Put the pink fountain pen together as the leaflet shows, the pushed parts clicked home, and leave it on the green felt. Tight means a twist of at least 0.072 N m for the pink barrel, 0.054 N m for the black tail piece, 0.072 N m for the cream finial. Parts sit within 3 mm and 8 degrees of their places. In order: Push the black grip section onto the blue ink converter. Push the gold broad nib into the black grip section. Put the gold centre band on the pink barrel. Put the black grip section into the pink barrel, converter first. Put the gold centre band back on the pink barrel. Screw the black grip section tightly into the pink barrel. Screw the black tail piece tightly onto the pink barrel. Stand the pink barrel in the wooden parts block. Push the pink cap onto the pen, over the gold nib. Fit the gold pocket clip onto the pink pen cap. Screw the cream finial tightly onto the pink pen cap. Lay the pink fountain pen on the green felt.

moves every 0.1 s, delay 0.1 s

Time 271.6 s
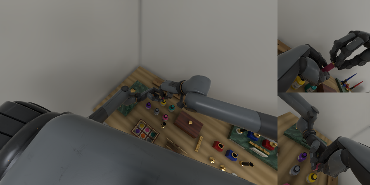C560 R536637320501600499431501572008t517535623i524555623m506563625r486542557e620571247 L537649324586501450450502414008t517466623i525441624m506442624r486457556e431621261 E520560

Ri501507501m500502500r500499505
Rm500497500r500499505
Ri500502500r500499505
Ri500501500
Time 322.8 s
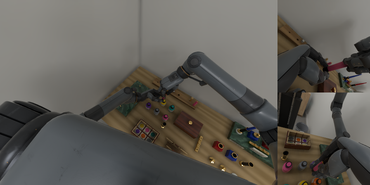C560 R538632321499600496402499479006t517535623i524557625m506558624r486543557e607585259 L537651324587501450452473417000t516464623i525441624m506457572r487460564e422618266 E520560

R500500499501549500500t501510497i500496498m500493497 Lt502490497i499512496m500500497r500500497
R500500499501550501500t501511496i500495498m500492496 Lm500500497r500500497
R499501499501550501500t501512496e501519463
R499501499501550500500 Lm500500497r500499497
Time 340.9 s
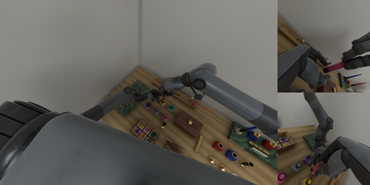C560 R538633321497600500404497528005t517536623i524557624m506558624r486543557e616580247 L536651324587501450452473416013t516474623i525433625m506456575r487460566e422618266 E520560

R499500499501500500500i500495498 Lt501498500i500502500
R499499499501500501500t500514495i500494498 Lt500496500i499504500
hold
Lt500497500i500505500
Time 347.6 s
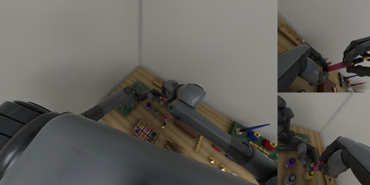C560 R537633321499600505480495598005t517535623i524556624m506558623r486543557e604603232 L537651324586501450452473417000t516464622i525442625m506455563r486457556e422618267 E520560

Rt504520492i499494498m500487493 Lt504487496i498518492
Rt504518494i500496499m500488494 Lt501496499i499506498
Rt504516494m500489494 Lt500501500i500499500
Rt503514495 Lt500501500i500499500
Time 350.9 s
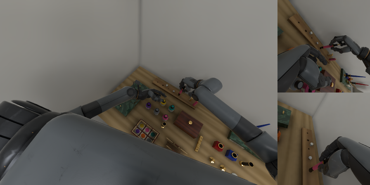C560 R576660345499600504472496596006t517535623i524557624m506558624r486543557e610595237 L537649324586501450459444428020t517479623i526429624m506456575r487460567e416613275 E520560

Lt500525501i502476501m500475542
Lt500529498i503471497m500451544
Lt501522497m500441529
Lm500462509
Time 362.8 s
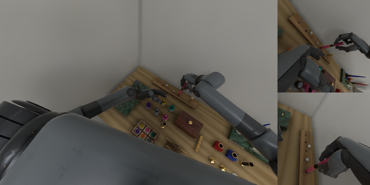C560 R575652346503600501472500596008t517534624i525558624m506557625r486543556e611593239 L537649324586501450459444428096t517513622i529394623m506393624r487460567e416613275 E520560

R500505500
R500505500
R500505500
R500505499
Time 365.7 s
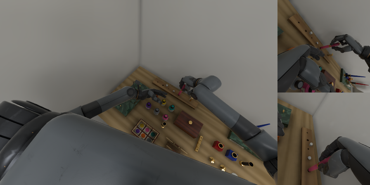C560 R576658346503600502472499596005t517536623i524557624m506557624r486542557e609596239 L537649324586501450459444428096t517513622i529394623m506393624r487460567e417613275 E520560

R501513499
R501516498
R501516498
hold
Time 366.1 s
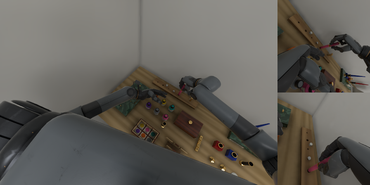C560 R576658347504600503472498596005t517536623i524557624m506557624r486542557e609596240 L537649325586501450459444428096t517513622i529394623m506393624r487460567e417613276 E520560

hold
hold
R501510498t503525489i499488495m500487494r500501499
R501506498t502522491i499490496m500488495
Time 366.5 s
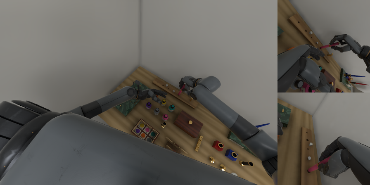C560 R576658347504600503472498596005t517535623i524557624m506557624r486542557e609596240 L537649325586501450459444428096t517513622i529394623m506393624r487460567e417613275 E520560

R501502499t502520493i499491497m500489496
R500499500t502518493i499492497m500490495
R500499500t502516494i499492497m500490495
Ri499493498m500491496
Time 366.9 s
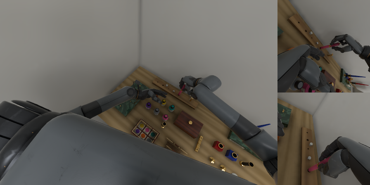C560 R575658346503600502472499596006t517535623i524558624m506557625r486543556e609596239 L537649324586501450459444428096t517513622i529394623m506393624r487460567e416613275 E520560

Rt500510497i500496498m500494497
hold
Rt500509497i500495498
Rt500510497i500496499m500494498
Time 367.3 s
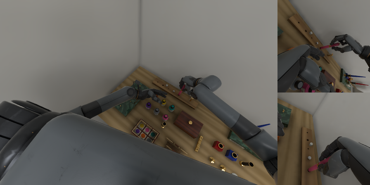C560 R575658346503600501472500596007t518534623i525558624m506557624r486543556e609596239 L537649324586501450459444428096t517513622i529394623m506393624r487460567e416613275 E520560

hold
hold
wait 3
R500493499 L500500500506500496500t500493502i499510502m500505500
R500485499t500511497i500495499m500493497 L500500500513500493500t500487502i499515501m500511500
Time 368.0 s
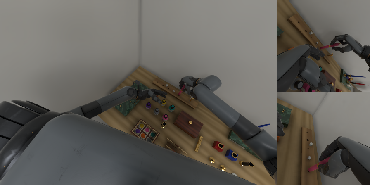C560 R575657346503600501472500596007t517534623i525558624m506557625r486543556e609596239 L537649324586501450458445427096t517513622i529394623m506393625r487460567e416613275 E520560

R500471500500498500500 L499500500518500490500t500485501i499515501m500512500
R498461498500496500500 L499500499520500488500i499511500m500512500
R492464491500488500500t501512496i500495498 L499499499521500488500t500494500i499511500m500512500
R485473482500479500500 L499500499521500489500i499512500m500512500
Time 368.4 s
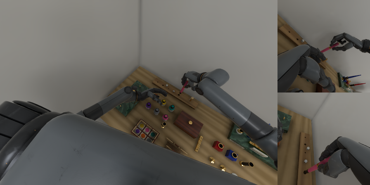C560 R575644345503600502467499594007t517534623i524558625m506557625r486543556e613591238 L537649324587501450452474416071t517497626i527412625m506407624r487460567e420617269 E520560

R478485475500473500500t501514495i500494497m500492496 L500500500518500490500t499499498i499511500m500512500
R474496470500468500500t501516494i499493497m500491495 L500500500514500492500t499493499i499511500m500512500
R472500468500466501500m500490495 L500501500508500496500t500489500i500505500m500512500
R472501467499465501500 Lt500489500i500505500m500505500
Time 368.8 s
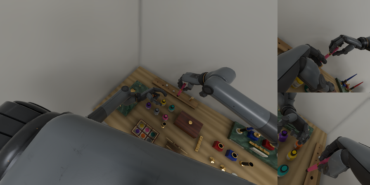C560 R565639334503600504431499572006t517535623i524558624m506557624r486543556e618582236 L537649324587501450450501413053t517493624i526426625m506422625r487460567e429621262 E520560

R472501467499465500500 Lt500489500m500505500
R471501469500466500500 Lt500498500i500501500m500501500
R471501475500469501500 Lt500497499i500504499m500505499r500500499
R471501483499474501500 Lt500499500i500501500m500502500r500499500
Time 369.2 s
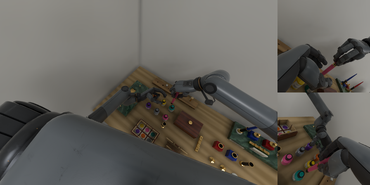C560 R553639320500600505404499529006t517535623i524558624m506557624r486543556e620579237 L537649324587501450450502413039t517483624i526428625m506427625r487460567e430621262 E520560

R471501496499484500500 Lt500495500m500501500
R474501507500494500500 Lr500500501
R479500510500498500500 Lt500495500i500501500m500502500
R483500508 Lt501490498i500505499m500505499r500500498
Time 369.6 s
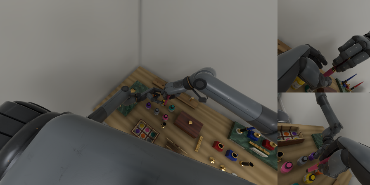C560 R541639319499600504400498509006t517535623i524558624m506557624r486543556e616581245 L537649324587501450450502413033t517479624i526429625m506429624r487459567e430621261 E520560

R491500504 Lt500499500i500499500m500499500r500500499
R498500501 Lm500498500r500500501
Lr500500501
hold
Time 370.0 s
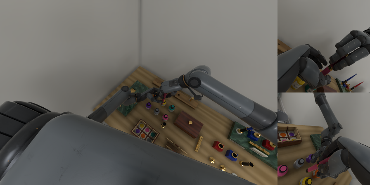C560 R538639321499600504400499509006t517535623i524558624m506557624r486543556e614583249 L537649324587501450450502413030t517476623i526430625m506430624r487460567e430621262 E520560

hold
R500500500501500502500t501518494i499492498m500489495 Lt500497500i500503500m500502500
R500500500503500503500t501519493i499491497 Lt500494500i500505500m500504500
Lm500504500
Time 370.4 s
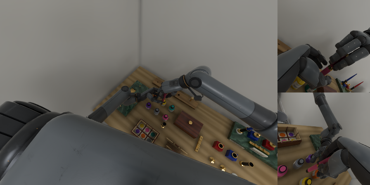C560 R538639321497600505400497509006t517535623i524558624m506557625r486543556e614583248 L537649324587501450450502413030t517476624i526430625m506430624r487459567e430621261 E520560

Rm500488494 Lt500495500i500505500m500504500
Rt501516494i499493497m500489495 Lt500496500i500505500m500504500
Rt501513496i500494498m500491496 Lt500496500i500505500m500504500
Lt500496500i499505500m500504500
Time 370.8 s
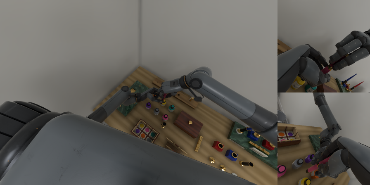C560 R538639321496600507400496509006t517535623i524558624m506557625r486543556e614583247 L537649324587501450450502413018t517470624i525436625m506435624r487459567e430621262 E520560

Lt500496500i499505500m500504500
Lt500496500i499506500m500504500
Lt500501500i500501500m500505500
R499500500 Lt500498499i500503499m500501500
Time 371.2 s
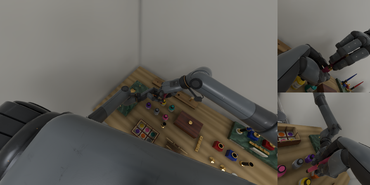C560 R538639321496600507400496509006t517534623i524558624m506557625r486543556e614583247 L537649324587501450450502413012t517468624i525440626m506439625r487459567e430621262 E520560

Lt501489497i500506498m500503499r500500499
Lt502480494i499510497m500505497r500500497
Lt503476491i499512495m500509495
Li499512495r500500497
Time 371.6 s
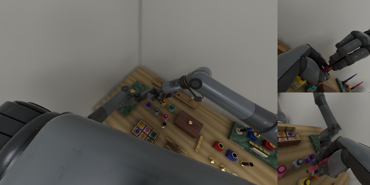C560 R537639321496600507400496509006t517534623i524558624m506557625r486543556e614583247 L537649324587501450450502413010t516467624i525441625m506440624r487459565e430621262 E520560

Lt503478492i499513495m500510496r500500497
Rt500510497i500496499m500494497 Lm500509496
Rt500504499i500499499m500498499 Lr500500497
Rt500499500i500501500m500501500
Rt500499500i500501500m500501500 Lr500500497
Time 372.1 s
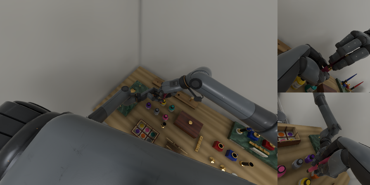C560 R537639321496600507400496509008t518534623i525558624m506558625r486543556e614584247 L537649324587501450450502413009t516466623i525441625m506441624r487459561e430621262 E520560

Rt500498500i500502500m500502500
Rt500498500i500502500m500502500
R500498500t500494500i501506500m500508500r500499502 Lr500499498
R500490500t500493500i501508500m500511499r500498506
R500480500t499495500m500508499r500497506
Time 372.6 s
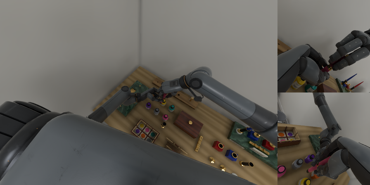C560 R537638321496600506400496509017t518529623i525563624m506563625r486543557e614583247 L537649324587501450450502413008t516466623i525441625m506441624r487459558e430621262 E520560

R500473500m500503500r500498507 Lr500499499
R500468500r500499505
R500472499r500500504e505486504
R500479500
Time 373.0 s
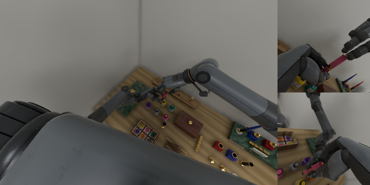C560 R537626321496600507400496509026t517526623i525568624m506569625r487540565e616579248 L537649324587501450450502413008t516466623i525441625m506441624r486458556e430621262 E520560

R500489500
R500496500
hold
hold
hold
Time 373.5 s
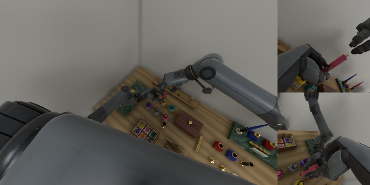C560 R538622321496600507400496509026t517526623i525568624m506568625r487540566e617576249 L537649324587501450450502413008t516466623i525441625m506441624r486458556e430621262 E520560

Rt500496501i500505502m500496498
Rt500484502i502517503m500484486
Rt500471501i503529501m500477469
Rt500467498i503531498m500481459
Rt500475496m500491466
Rm500497483
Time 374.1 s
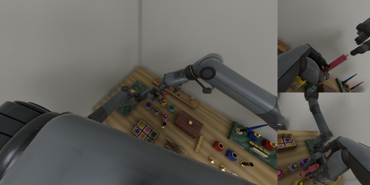C560 R538622321496600507400496509054t516500625i528596626m506546595r487540566e617576249 L537649324587501450450502413008t516466623i525441625m506441624r486458556e430621262 E520560

Rm500498494
Rm500500496
hold
hold
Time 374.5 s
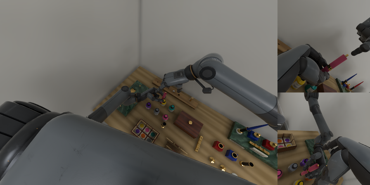C560 R538622321496600507400496509069t516487622i529603625m506543577r487540566e617576249 L537649324587501450450502413008t516466623i525441625m506441624r486458556e430621262 E520560

hold
hold
R514502503500504500500t500509502i500498501 Lt504478492
R529506506500509500500t500514502i499493501
R533511506499518501500t500517499i499489501
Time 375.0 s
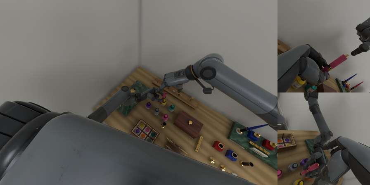C560 R540623322497600507401496511069t516488622i529603625m506544575r487540566e618576248 L537649324587501450450502413008t516466623i525441625m506441624r486458556e430621261 E520560

R529516505499527501500t501513495i499489499
R526518505499531501500t500511488i499491495
R525520505499532501500t500512486i499491490
R524520505499532500500t500511489i499488485
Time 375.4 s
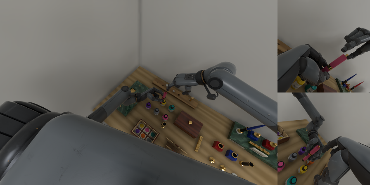C560 R553629324498600506411495546042t517508619i527589624m506544575r487540566e621576237 L537649324587502450450502413008t517466623i525441625m506441624r486458556e429621262 E520560

R524520505500532500500t500511494i499489488
R525521505500533501500t500510498i499490493
R525521506499533501500t500505499i499490498
R525521506499533500500t500503500i499495500
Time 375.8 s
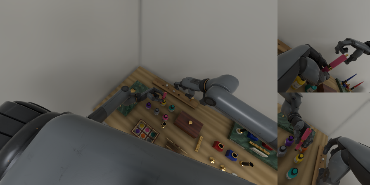C560 R564638326499600505443496582022t517521608i527575609m506544575r487540566e620582227 L537649324587501450450502413008t517466623i525441625m506441624r486458556e430621262 E520560

R524521506500533500500i499495500
R524521505500533500500i500497500
R525521505499533500500t500501500
R525520506499532500500t500499500
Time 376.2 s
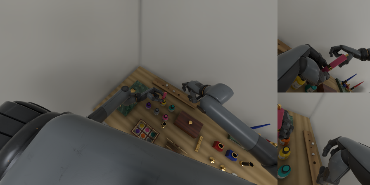C560 R575647329500600503489497599015t517524608i526568609m506544575r487540566e613594221 L537649324587502450450502413008t517466623i525441625m506441624r486458556e430621262 E520560

R524521506499533501500t501502499i500496499m500500499
R524521505499533501500t500501500i500500499m500500501
R524521506499532500500t500502500i500501500m500500501
R524521506499533500500m500500501
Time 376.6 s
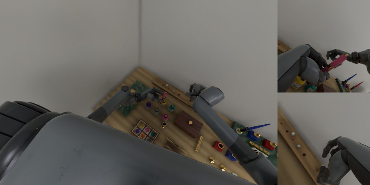C560 R586656331500600501537499593012t518525607i526565609m506544574r487540566e603605222 L537649324587502450450502413008t517466623i525441625m506441624r486458556e429621262 E520560

R521520505499531500500
R513517503499521500500
R505514502499511499500
R501507501500505499500
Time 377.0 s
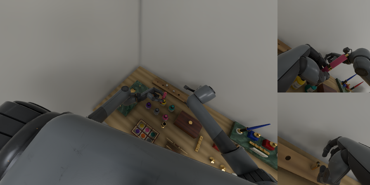C560 R595664333500600500572500569013t517526608i526567609m506544575r487540566e594612227 L537649324587502450450502413008t517466623i525441625m506441624r486458556e430621261 E520560

R499502500e501499502
hold
hold
hold
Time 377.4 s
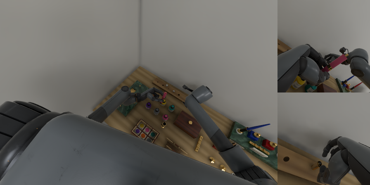C560 R595666333501600500575500566013t517526608i526567609m506544575r487540566e593612228 L537649324587501450450502413008t517466623i525441625m506441624r486458556e430621262 E520560

R500504500
R501508500
R501509500
R500508500
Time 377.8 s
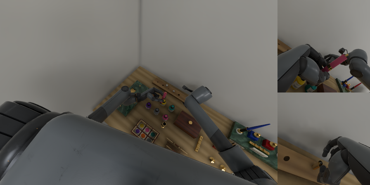C560 R595668333500600500575500566013t517526608i526567609m506544575r487540566e593612228 L537649324587501450450502413008t517466623i525441625m506441624r486458556e430621262 E520560

R500507500
R500506500
R500505500
R500503500
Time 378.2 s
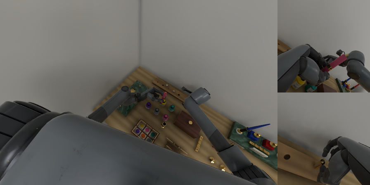C560 R595671333500600500575500566013t517526608i526567609m506544575r487540566e592613229 L537649324587501450450502413008t517466623i525441625m506441624r486458556e430621262 E520560

hold
hold
hold
Rt500505500i500495500
hold
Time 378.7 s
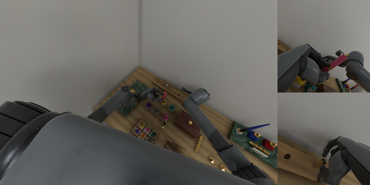C560 R595672333500600500575500566013t517526608i526567609m506544575r487540566e592613229 L537649324587501450450502413008t517466623i525441625m506441624r486458556e430621262 E520560

Ri500495500
Rt500498500i500495500
Rt500497500i500495500
Ri500497500
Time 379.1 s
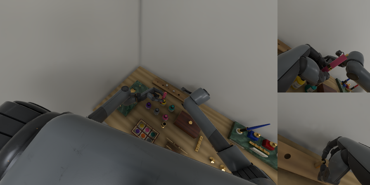C560 R595672333500600500575500566007t517529608i525561609m506544575r487540566e592613229 L537649324587501450450502413008t517466623i525441625m506441624r486458556e430621262 E520560

Rt500500499i500500499m500500498
Rm500500497r500500498
Rt500503499i500499499
Rm500500498r500500498
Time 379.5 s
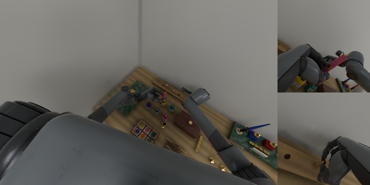C560 R595672333500600500575500566008t517528607i525560609m506544573r487540565e592613229 L537649324587501450450502413008t517466623i525441625m506441624r486458556e430621262 E520560

Rm500500498r500500498
hold
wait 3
R500499500
R500498500
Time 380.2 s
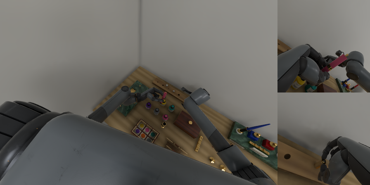C560 R595672333500600500575500566006t517529607i525559609m506544571r487540563e592613229 L537649324587501450450502413008t517466623i525441625m506441624r486458556e430621262 E520560

Ri500498500
hold
R500499499
Rt500501500i500498499
hold
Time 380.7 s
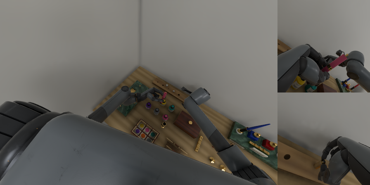C560 R595671333500600500575500566005t517530607i525559609m506544571r487540563e592613229 L537649324587501450450502413008t517466623i525441625m506441624r486458556e430621262 E520560

R500500500
Rt500502500i500498499
hold
hold
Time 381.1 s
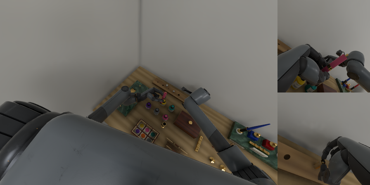C560 R595671333500600500575500566005t517530607i525558609m506544571r487540563e592613229 L537649324587501450450502413008t517466623i525441625m506441624r486458556e430621262 E520560

R500499500
hold
R500498500
R500496500
R500495500
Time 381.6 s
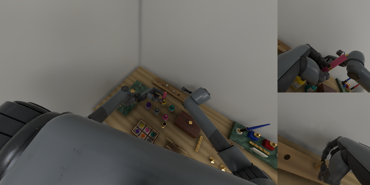C560 R595671333500600500575500566004t517530607i525558609m506544571r487540563e592613229 L537649324587501450450502413008t517466623i525441625m506441624r486458556e430621262 E520560

R500495499
R499496499
R499496499
hold
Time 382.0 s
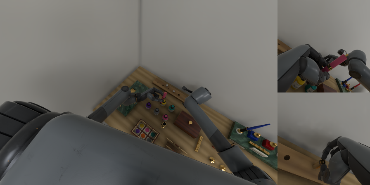C560 R595669333500600500575500566004t517530608i525558609m506544571r487540563e592612228 L537649324587501450450502413008t517466623i525441625m506441624r486458556e430621262 E520560

hold
hold
R499495499
R498488497500499501500
